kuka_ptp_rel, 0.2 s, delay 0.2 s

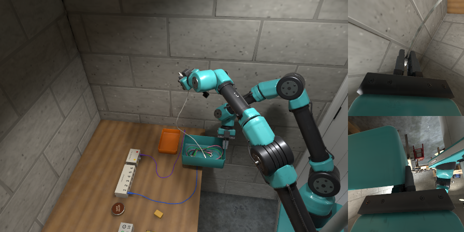R joints 8 30 106 20 59 -125, 509 -270 940, -18 62 -77, -96 -28 0, 3. L joints -43 50 45 -20 37 26, 752 -232 1366, 69 -55 -46, 46 83 -30, 11. Camera 374 652 2021, 32 -66 -68, -91 -42 -2

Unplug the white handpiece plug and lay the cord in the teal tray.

R: GRIP(0.5)
L: PTP_REL {A1 0.67, A2 -1.36, A3 1.14, A4 0.24, A5 7.13, A6 2.51}
L: GRIP(0.0)
